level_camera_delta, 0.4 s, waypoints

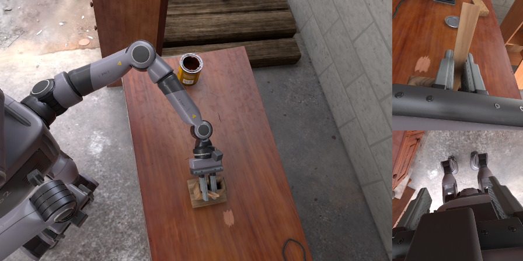R -157 847 104, 0 100 0, -54 0 -84, 94. L 215 996 191, 19 36 -91, -98 0 -21, 17. Camera 2050, 16 91 38, 99 -17 0

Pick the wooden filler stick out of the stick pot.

L501488497500500500483
